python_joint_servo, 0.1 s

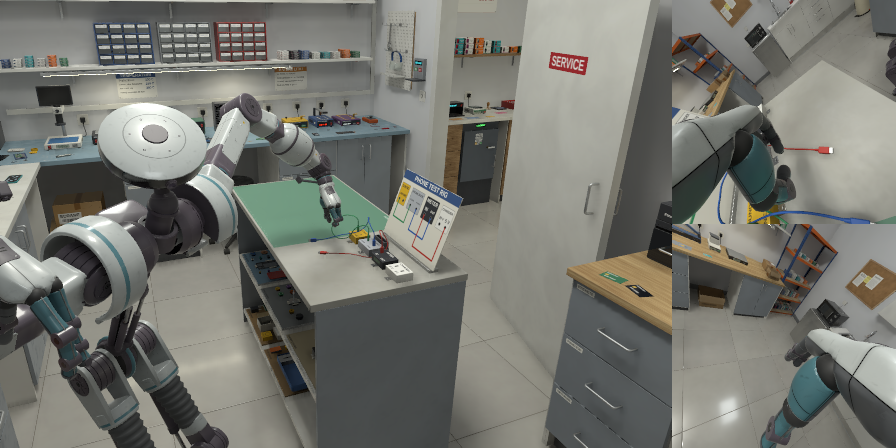R joints 7 82 77 117 97 -112 21, 387 -557 1402, 0 0 -100, 100 0 0, 119, tips 21 -14 152, 30 130 154, 6 130 155. L joints 53 125 -90 81 5 61 50, 182 887 1010, 8 10 -99, -77 63 0, 11, tips 24 -36 133, 26 -81 136, 9 -54 92. Torso joints 475. Base. Camera 996 -939 1825, -37 85 -38, 92 40 0
right.servo_j([0.127, 1.437, 1.335, 2.036, 1.686, -1.961, 0.366])
right.gripper.move(0.119)
right.move_thumb(0.021, -0.014, 0.152)
right.move_index(0.030, 0.130, 0.154)
right.move_middle(0.006, 0.130, 0.155)
left.servo_j([0.919, 2.177, -1.568, 1.420, 0.084, 1.067, 0.872])
left.gripper.move(0.011)
left.move_thumb(0.024, -0.036, 0.133)
left.move_index(0.026, -0.081, 0.136)
left.move_middle(0.009, -0.054, 0.092)
torso.move(0.475)
base.move(0.000, 0.000, 0.000)

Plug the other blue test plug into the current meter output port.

left.servo_j([0.809, 2.051, -1.511, 1.196, -0.035, 1.369, 0.875])
left.move_thumb(0.025, -0.036, 0.133)
